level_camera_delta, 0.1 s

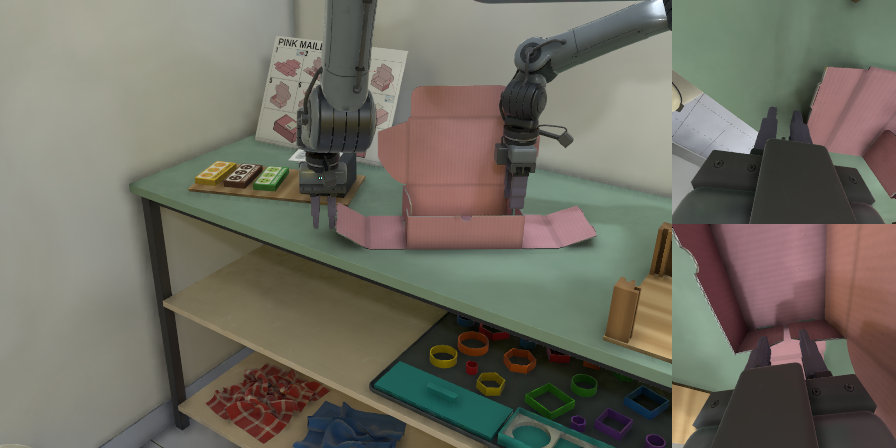R 357 605 1345, -1 100 0, 1 0 100, 42. L -36 654 1351, -1 100 0, 100 1 -2, 22. Base. Camera 686, -1 44 90, 100 2 0

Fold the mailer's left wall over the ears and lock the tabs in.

R502507499500500500501 L510494500500500500500 B500500500
